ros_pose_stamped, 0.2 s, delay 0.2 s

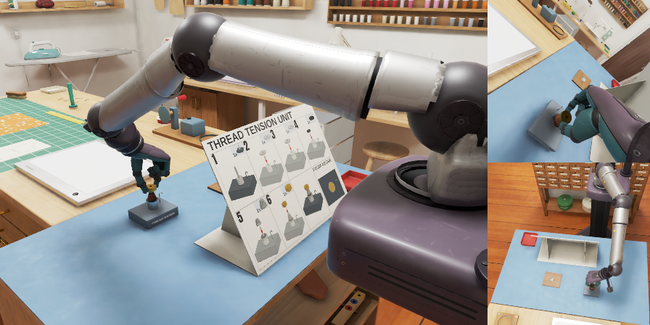R 724 0 95, 0 0 -100, 11 -99 0, 11, tips 15 28 124, 16 64 125, 6 44 71, -10 40 63, -21 39 57. Base. Camera -49 541 546, 60 -70 -39, -76 -65 -1
pose: {position: {x: 0.7243, y: -0.0002, z: 0.0954}, orientation: {x: 0.999, y: 0.053, z: 0.002, w: 0.001}}
gripper: {position: 0.0112}
thumb: {thumb_x: 0.0153, thumb_y: 0.0278, thumb_z: 0.1235}
index: {index_x: 0.0160, index_y: 0.0641, index_z: 0.1253}
middle: {middle_x: 0.0062, middle_y: 0.0439, middle_z: 0.0712}
ring: {ring_x: -0.0096, ring_y: 0.0401, ring_z: 0.0631}
little: {little_x: -0.0209, little_y: 0.0392, little_z: 0.0570}
base: {forward: 0.0000, left: 0.0000, turn_left: 0.000}

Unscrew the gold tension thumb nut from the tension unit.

pose: {position: {x: 0.7244, y: 0.0007, z: 0.0957}, orientation: {x: 0.911, y: 0.412, z: -0.001, w: -0.002}}
gripper: {position: 0.0000}
thumb: {thumb_x: 0.0163, thumb_y: 0.0398, thumb_z: 0.1206}
index: {index_x: 0.0177, index_y: 0.0496, index_z: 0.1211}
middle: {middle_x: 0.0063, middle_y: 0.0440, middle_z: 0.0662}
ring: {ring_x: -0.0095, ring_y: 0.0401, ring_z: 0.0584}
little: {little_x: -0.0207, little_y: 0.0399, little_z: 0.0534}
base: {forward: -0.0001, left: 0.0001, turn_left: 0.000}
